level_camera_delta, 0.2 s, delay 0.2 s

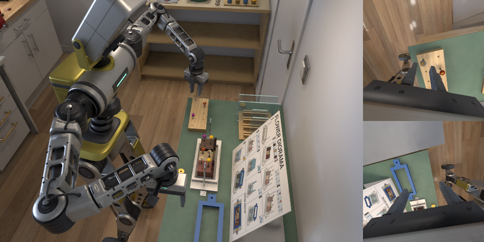R -60 831 491, 0 100 0, -99 0 16, 78. L 49 981 1192, -1 100 -1, 83 0 -55, 32. Base. Camera 1065, -2 71 71, 100 2 0

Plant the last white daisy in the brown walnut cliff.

R500500500 L499503499501501499500 B500500500
